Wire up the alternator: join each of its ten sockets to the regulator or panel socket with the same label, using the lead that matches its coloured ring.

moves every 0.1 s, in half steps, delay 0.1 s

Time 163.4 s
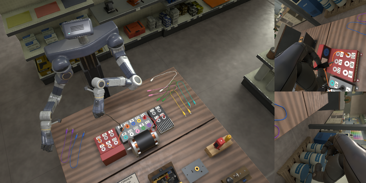C557 R320848354447573457563500422015t517526607i517568608m506543574r490540566l479539559e312851457 L419813401522597491534501594001t518466606i518443608m507455563r490457556l478458551e473805461

L510460430488520471500t501493497i501506497e488444484
L499524423486520472500t501492496i502507496
L490574427484520474500t501491496i502509495
L483598434482520474500t501489495i502510494
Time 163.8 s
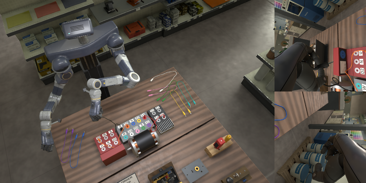C557 R320848354447573457563500422015t517526607i517568608m506543574r490540566l479539559e312851457 L420810385540589478548500588001t518465606i519443608m507455562r490457556l478458551e469800458

L481604438480520474500t501488494i501511493
L481606440480520474500i501512493
L482608442481520476500t501488494e480542505
L483614452479522477500e485544508
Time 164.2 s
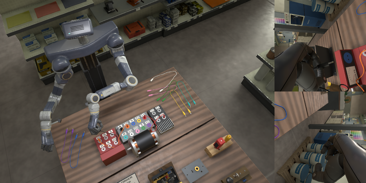C557 R320848354447573457563500422015t517526607i517568608m506543574r490540566l479539559e312851457 L417831370552576461560501580001t518465606i518443608m507455563r490457556l478458551e465809459

L489620463477522477500e488552514
L493626479477522479500
L497622490479520481500
L498608500482516484500
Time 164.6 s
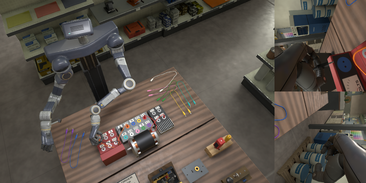C557 R320848354447573457563500422015t517526607i517568608m506543574r490540566l479539559e312851457 L415856361556558442571501570001t518465606i519443608m507455563r490457556l478458551e462821462

L499588504486512490500
L499566506t501490495i502510495
L501544504t501494497i501506497
L501520504
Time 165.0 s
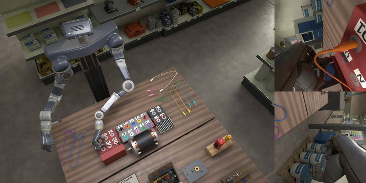C557 R320848354447573457563500422015t517526607i517568608m506543574r490540566l479539559e312851457 L415873361556550434576501565001t518465606i519443608m507455562r490457556l478458551e459828466

Lt500494498
hold
hold
L501508504
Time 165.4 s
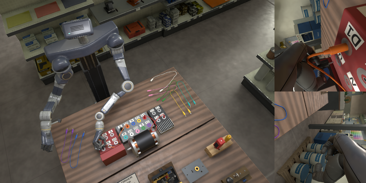C557 R320848354447573457563500422015t517526607i517568608m506543574r490540566l479539559e312851457 L415874361556550434576501565001t517466606i518443608m507455563r490457556l478458551e459829466

L501514504498500502500e496502499
L501514504
L502510502
L501512504
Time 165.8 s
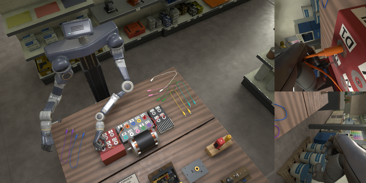C557 R320848354447573457563500422015t517526607i517568608m506543574r490540566l479539559e312851456 L415877361555550433576503565001t517466607i518443608m507455562r490457556l478458551e459829466

L501510504
L501508504
Lt501492496i501507496
Lt502491496i502508496
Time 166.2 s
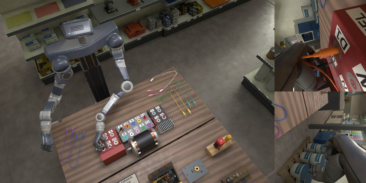C557 R320848354447573457563500422015t517526607i517568608m506543574r490540566l479539559e312851456 L415878361555550433576503565001t517465606i518443608m507455563r490457556l478458551e458830466

Lt502490495i502510495
Lt502487493i502512493
L497504508500500498500t503481489i504518488m500500501r499500501
L493504511t503480488i504519487
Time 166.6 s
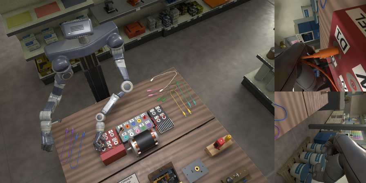C557 R320848354447573457563500422015t517526607i517568608m506543574r490540566l479539559e312851456 L415879361555550433576503565001t517465606i518443608m507455563r490457556l478458551e458830466

hold
L497506508r500500499
L501510508m500500499
L501514508
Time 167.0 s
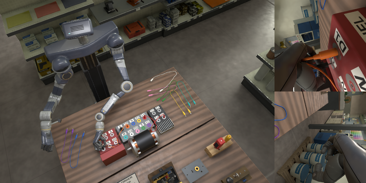C557 R320848354447573457563500422015t517526607i517568608m506543574r490540566l479539559e312851456 L414879361555550433576502565001t516464606i519443608m507455563r490457556l478458551e458830467

L503514508
hold
hold
L501506506
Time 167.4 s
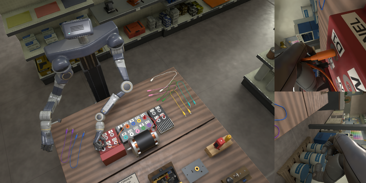C557 R320848354447573457563500422015t517526607i517568608m506543574r490540566l479539559e312851456 L414880362555550433576503565000t516464606i519442608m507455562r490457556l478458551e458831467

L503504504t503486492i503514491m500501503r500501502l500501501
L503502504t502497498i501503497m500502507r500501504l501501503
L501498504t501505502i499494500m499500508r500503507l501502507
L501482504502500498500t501507502i499493500m499500509r500502508l501501505
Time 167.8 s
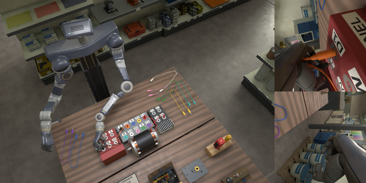C557 R320848354447573457563500422015t517526607i517568608m506543574r490540566l479539559e312851456 L414880361555550434576502565001t517465606i518441608m506457569r490459560l479460554e458831467

L503468504501500496500t501507502i499493500
L503472504t500503499i499497500r500500502l500500502
Lr500500501
Lt500499499i500501500r500500501l500500502
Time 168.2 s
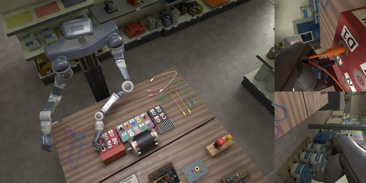C557 R320848354447573457563500422015t517526607i517568608m506543574r490540566l479539559e312851456 L414875362556550434576500565010t518471606i517435608m506456574r490460566l478461559e459829466

L500498502500500500500
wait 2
L502500502t500497500i501504500
Lt500496500i501505500
Lt500496500i501505500
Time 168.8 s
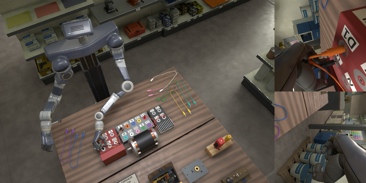C557 R320848354447573457563500422015t517526607i517568608m506543574r490540566l479539559e312851456 L414875361556550434576500565006t518468607i518438608m506456574r490460566l478460559e459829466

Li500505500
L500500502t500498500i500505500
Lt500498500i500505500
Lt500498500i501505500
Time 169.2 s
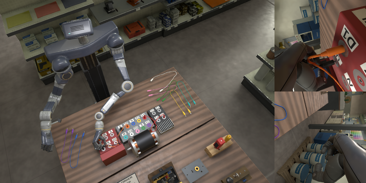C557 R320848354447573457563500422015t517526607i517568608m506543574r490540566l479539559e312851456 L414876361556550434576500565000t518465607i518443608m506456574r490460566l478460559e459829466

Lt500497500i501505500
Lt500497500i500501500
L501500504t501494496i501508495m500500499r500500499l501500499
L503502504t502485490i503515489m500500497r500500497l501500498
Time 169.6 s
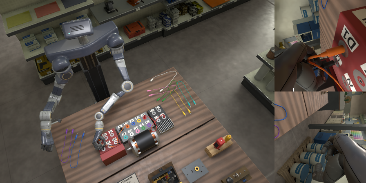C557 R320848354447573457563500422015t517526607i517568608m506543574r490540566l479539559e312851456 L414876361556550434576500565000t518463606i519446608m506456574r490460566l479460559e459829466

L503504504t503480486i505520485l501500497
L503508504m500500497r500500497
L503512506m500500497r500500497l500500498
L503518506m500500497r500500497l500500498
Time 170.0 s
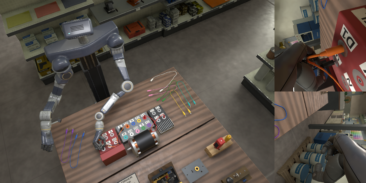C557 R320848354447573457563500422015t517526607i517568608m506543574r490540566l479539559e312851456 L414876361556550434576500565000t518462606i519446608m506456570r490460562l479460556e459829466

L503520506i505520485m500500497r500500497l500500498
L501524508
L501528508m500500497r500499497l501499498
L503532508
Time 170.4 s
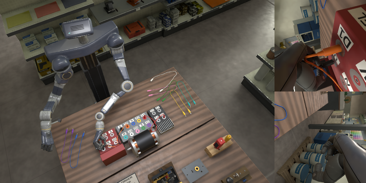C557 R320848354447573457563500422015t517526607i517568608m506543574r490540566l479539559e312851456 L414877362556549433576501565000t517462605i519446608m506456567r490460559l479460554e458830466

L507528509m500500497r500499498l500499498
hold
Lm500499498r500499498l500499499
hold
hold
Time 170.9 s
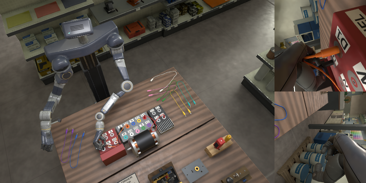C557 R320848354447573457563500422015t517526607i517568608m506543574r490540566l479539559e312851456 L414877362556549433576501565000t517462605i519446608m506455563r490459557l479458552e458830467

R512502510t500502499i500498499 L503510506m500500499r499498499l500500499
R523506521t500506498i501494498m500500498r500500498l500500498 L498494502t504482489r499499500e501488492
R535510535505494493500t500502499i500497499m501500500r499500500l501500500 L498488502t502488493i503513491m500500502r500500501l500501501
R543510546514488486500t501506498i501494498m500500498r500500498l500500498 L498488502t500500499i500498497m500500505r500502506l501502506
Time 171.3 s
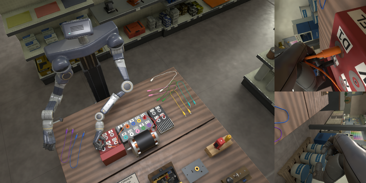C557 R325850358450575457564500424009t517530605i518564607m506543573r490540565l479539558e315853459 L414877361556550434576500565000t518462606i519446608m506455563r490458556l478459551e459829466

R548510554523482477500t500498501i500502501m500500501r500500501l500500501 L501488504t499509501i498487499m500502508l501502505
R550514558530476472500 L501486504t499512502i498486500m500501508l500501506
R552520557534474469500r500500502e487490496 L501490504t499512502i498488501r500500502
R552528553536472469500e489490493 L500490502t500505500i500496501r500500502l500501502
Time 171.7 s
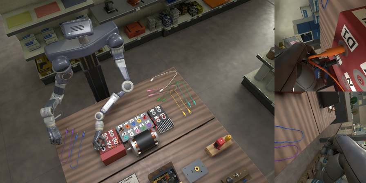C557 R337854370472590468576500435011t517529606i518566607m506543574r490540566l478539559e314853459 L414875362556550434576500565013t517473607i517433608m506457572r490459562l478461558e459828466

R549540548539472472500e495494493 L495476509m500500502r500500502l501500501
R544550540539472474500e498496488 L488460518i500501500r500500502l501500501
R535560533541474476500 L484438527505492505500r500500502
R528570526541474478500 L485418536512482510500r500500502
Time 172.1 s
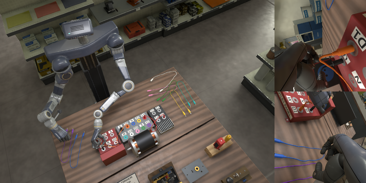C557 R347865379496600493588500452012t517528606i518566608m506543574r490540566l478539559e313852457 L412867365557552436575500567014t517474607i517432608m506457574r490459565l479461559e461826465

R519578518542472480500 L503410550517472518500
R511582509542472482500 L527418565519464524500
R506578501542474486500 L560440570520460526500e535490507
R504570499543474490500 L585464573520458527500
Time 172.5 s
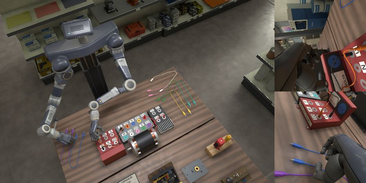C557 R350883382507597525596500472012t517528606i518566608m506543574r490540566l478539559e313848448 L417851378560568458557501582014t517474607i517432608m506457574r490460566l479461559e466823465

R504554499535480493500 L599482571518458530500
R502538500523486495500 L603492570514458530500
R498518502512494498500 L605496570512458531500e552526551
R499504504504498499500 L605496570510458531500e550526558
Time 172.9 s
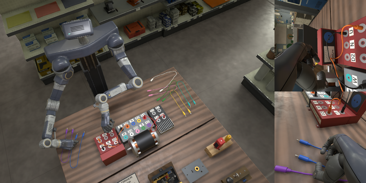C557 R351891382508589545599500483012t517528606i518566608m506543574r490540566l478539559e315843436 L439849393551584484529501596014t517474607i517432608m506457574r490460566l479461559e478828474

L605496570507458533500e546532566
L605498570505460534500e538536571
L607498572503460534500e531538576
L607500572501458534500e523538580
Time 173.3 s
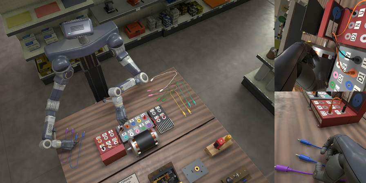C557 R351892382508589545599500484012t517528606i518566608m506543574r490540566l478539559e315842436 L463848411527596500496501600014t517474607i517432608m506457574r490460566l479461559e487836490

L607500572499458533500e515536581
L605498572494460531500e505536580
L605498574492460531500e497536579
L603498574490460532500e490532574
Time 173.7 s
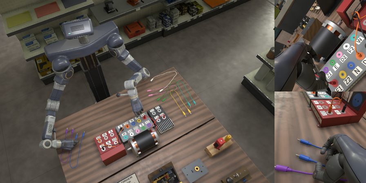C557 R351892382508589545599500484012t517528606i518566608m506543574r490540566l478539559e315842436 L483848424505600501469501595014t517474607i517432608m506457574r490460566l479461559e488844509

L603498574488460530500e483530569
L603500574486462528500e478526562
L603500574484462527500e475524554
L601500575482460527500e474520546
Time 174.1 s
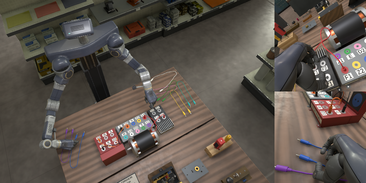C557 R351891382508589545599500484012t517528606i518566608m506543574r490540566l478539559e315842436 L505848439484598488443501582014t517474607i517432608m506457574r490460566l479461559e484850523

L593500570479460525500e473518538
L580500564477462521500e474516530
L562502552480468517500
L543502536488478512500
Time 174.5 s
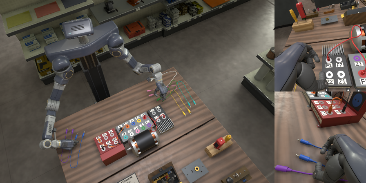C557 R351892383507589545599500484012t517528606i518566608m506543574r490540566l478539559e315842436 L522848452474591467422500563014t517474607i517432608m506457574r490460566l479461559e478854530

L523500519493488505500
hold
hold
hold
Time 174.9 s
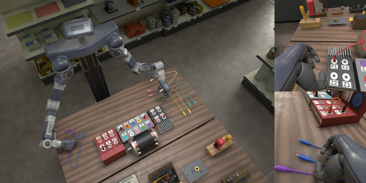C557 R351892382507589545599500484012t517528606i518566608m506543574r490540566l478539559e315842436 L525848454474589463419501558014t517474607i517432608m506457574r490460566l479461559e477855530

hold
hold
R498500500
L498500500
hold
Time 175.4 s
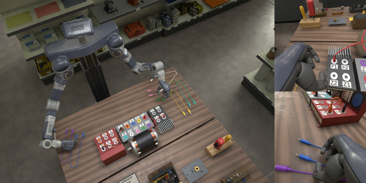C557 R351892382507589545599500484012t517528606i518566608m506543574r490540566l478539559e315842436 L525848453474589463419501559014t517474607i517432608m506457574r490460566l479461559e477855530

hold
hold
R503504538t500502500i500499500
R507508568t500505499i500496499m500500498r500500498l501500499
R505518552t500502499i500498499m500501500r500500499l501500500e496526545
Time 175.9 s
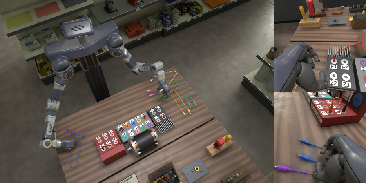C557 R351893387507589545599500484011t517529606i518566608m506543574r490540566l478539559e315847443 L525848453474589463419500559014t517474607i517432608m506457574r490460566l479461559e477855530

R503526520500498500500t500499500i500500501r500500501
R500530502i500501501m500500502r500500501l500500501
R500528498t500502501i500497501m500500501
R500518500t500504500i500495500
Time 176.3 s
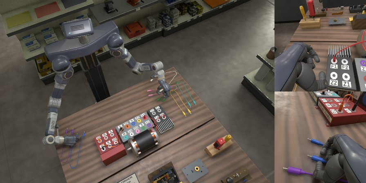C557 R352898391507589545599500484010t517529606i518565608m506543574r490540566l479539560e315848444 L525848453474589463419501559014t517474607i517432608m506457574r490460566l479461559e477855530

R500508502i500495500
Rt500503500i501495500
Ri501495500
Rt500503500i501495500
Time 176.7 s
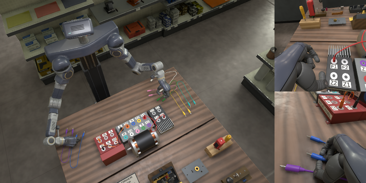C557 R352900391507589545599500484003t518533607i519559608m506543574r490540566l479539560e316848444 L525848454474589463419501559014t517474607i517432608m506457574r490460566l479461559e477855530

Rt500501499i500497498
Rt500507496i501492495m500500497r500500497l500500498
Rt501512494i502488493
R500498502t501513494m500500497r500500497l501500497
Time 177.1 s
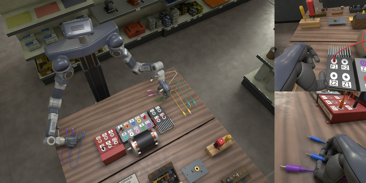C557 R352900391507589545599500484001t518534606i519557607m506544572r490540564l479539558e316848444 L525848453474589463419500559014t517474607i517432608m506457574r490460566l479461559e477855530

R504484501m500500497r500500497l501501497
R510466501498500500500t501510495i502490495m500500497r500500497
R518446498492496501500t500506497i501493497m500500497r500500497l500500498
R524428497484490500500t500505498i501494498m500500497r500500497l500500498
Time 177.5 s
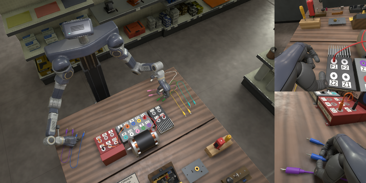C557 R353895391507590544599500485001t518534606i519557608m506544569r490540561l479540555e315848445 L525848453474589463419501559014t517474607i517432608m506457574r490460566l479461559e477855530

R534408497474486502500i501494497m500500497l500500498
R544396496464486501500m500500497r500501497l500501498e490494501
R552396495458488500500m500500497l500501498
R557400492458490500500t501507497i502492496m500501498l500501498
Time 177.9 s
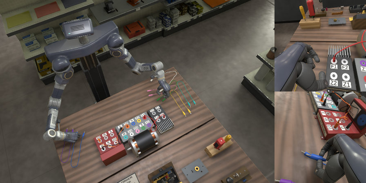C557 R362875389502597523600499495001t517534606i518557608m506544565r490540558l478541553e314847445 L525848453474589463419501559014t517474607i517432608m506457574r490460566l479461559e477855530

R567406489458494500500t501508496i502491495m500501498r500501499
R575414487455494498500t501509495i502490494l500501499
R585424486455494496500t501510495i501489494r499502499
R591434483455496496500t502512494i502488493e515488466
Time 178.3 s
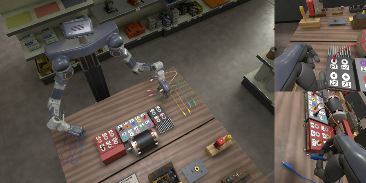C557 R377856384501599490600499500002t517534606i519557608m506545563r490541557l478542551e316845439 L525848453474589463419501559014t517474607i517432608m506457574r490460566l479461559e477855530

R596448480455498496500e522488467
R602460480453498496500e532494469
R606478477453498496500e539502474
R608496477453500496500e544510484
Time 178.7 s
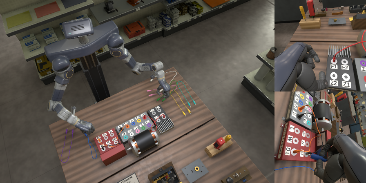C557 R399845378504590457600497503002t518534606i518556608m506545563r490543556l478542551e323843432 L525848453474589463419501559014t517474607i517432608m506457574r490460566l479461559e477855530

R604522477453500495500
R592548479453500495500
R563584485453500496500
R533608493455500496500
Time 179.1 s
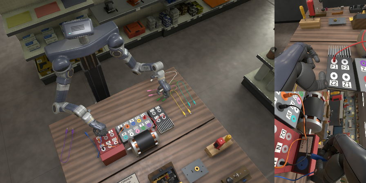C557 R420850372506570429600496504001t518534606i519556608m506545563r490543556l478542551e331851439 L525848453474589463419500559014t517474607i517432608m506457574r490460566l479461559e477855530

R510606499463500497500
R500590502473500498500
R500568498486500498500t501510495i502490494
R501548494t500506497i501493496
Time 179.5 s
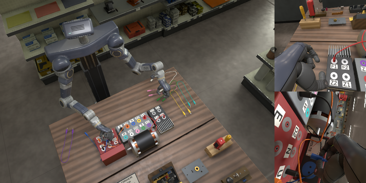C557 R423870370507551414600495505002t518534606i519556608m506545563r490543556l478542551e334860458 L525848454474589463419501559014t517474607i517432608m506457574r490460566l479461559e477855530

R500526488t500505498i501494497
R502510484
R502500484
R502498488500500500500
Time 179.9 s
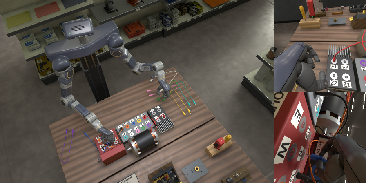C557 R424875367507550414600495505002t517534606i518557609m506545563r490543556l478542551e334859455 L525848453474589463419500559014t517474607i517432608m506457574r490460566l479461559e477855530

hold
L498498502
hold
hold
